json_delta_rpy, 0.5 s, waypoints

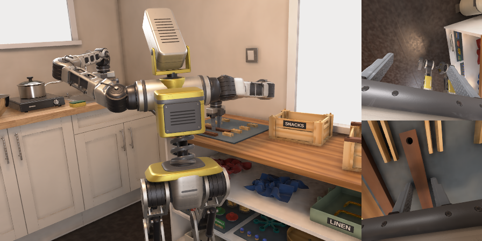R 418 -301 22, 0 0 -100, 53 -85 0, 38. L 463 275 251, 0 0 -100, 0 -100 0, 110. Base. Camera -1210 226 509, 95 -19 -25, -21 -98 -6

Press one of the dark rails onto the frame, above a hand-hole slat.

{"right": {"position": {"x": 0.0, "y": 0.0, "z": 10.0}, "rotation": {"roll": 0.1, "pitch": -0.1, "yaw": 0.8}, "grip": 0.00}, "base": {"forward": -0.5, "left": 0.0, "turn_left": 0.0}}
